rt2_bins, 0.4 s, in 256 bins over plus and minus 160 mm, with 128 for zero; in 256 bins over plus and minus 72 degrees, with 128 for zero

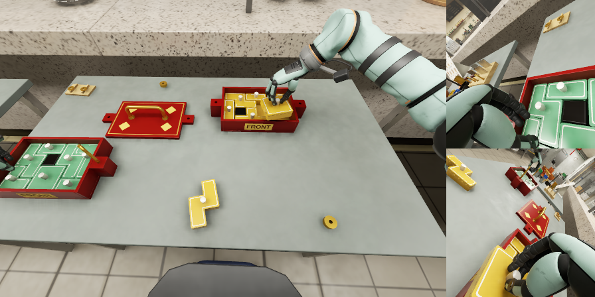R 614 -135 117, 0 0 -100, 0 100 0, 7, tips 13 28 104, 21 47 106, 6 48 106. L 395 548 92, 0 0 -100, -62 -78 0, 22, tips 12 -22 105, 20 -57 106, 5 -57 105. Base. Camera 202 4 472, 56 3 -83, 4 -100 -1

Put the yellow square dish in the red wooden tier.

0 143 106 116 128 128 114 255 128 128 128 128 128 128 128 128 128 128 128 128 128 128 128 186 128 128 128 128 128 128 128 128 128 128 128 128
